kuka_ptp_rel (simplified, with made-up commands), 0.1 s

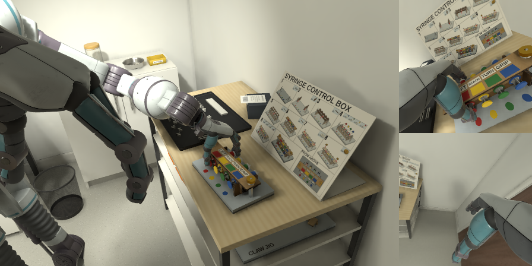R joints 76 68 -35 120 -109 96 -139, 591 -364 534, 0 0 -100, 100 0 0, 119, tips 21 -14 152, 30 130 154, 6 130 155. L joints 40 42 -45 104 14 -88 78, 673 283 61, 0 0 -100, -81 -59 0, 99, tips 21 -1 154, 34 -121 155, 8 -121 154. Torso joints 556. Base. Camera 769 -581 729, -16 82 -54, 99 15 -7

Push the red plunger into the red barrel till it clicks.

L: GRIP(84.4)
